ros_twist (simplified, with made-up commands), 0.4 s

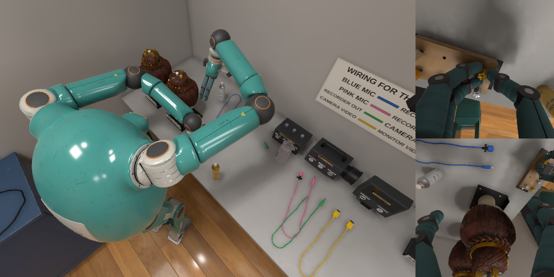R 496 -147 281, -1 20 -98, -100 -6 0, 122, tips 0 -70 145, 12 69 146, -12 70 146. L 288 -180 48, 2 -2 -100, -11 -99 2, 5, tips 0 11 147, 12 -12 147, -12 -10 148. Base. Camera -142 -478 948, 48 27 -84, 44 -90 -4

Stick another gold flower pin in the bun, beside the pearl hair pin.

right_twist: {linear: {x: 0.000, y: 0.000, z: 0.000}, angular: {x: 0.00, y: 0.00, z: 0.00}}
right_gripper: {position: 0.122}
right_thumb: {thumb_x: 0.000, thumb_y: 0.000, thumb_z: 0.000}
right_index: {index_x: 0.000, index_y: 0.000, index_z: 0.000}
right_middle: {middle_x: 0.000, middle_y: 0.000, middle_z: 0.000}
left_twist: {linear: {x: 0.000, y: -0.001, z: 0.036}, angular: {x: 0.00, y: 0.00, z: 0.00}}
left_gripper: {position: 0.000}
left_thumb: {thumb_x: 0.000, thumb_y: -0.002, thumb_z: -0.006}
left_index: {index_x: 0.000, index_y: -0.001, index_z: -0.004}
left_middle: {middle_x: 0.000, middle_y: 0.000, middle_z: -0.003}
cmd_vel: {linear: {x: 0.000, y: 0.000}, angular: {z: 0.000}}
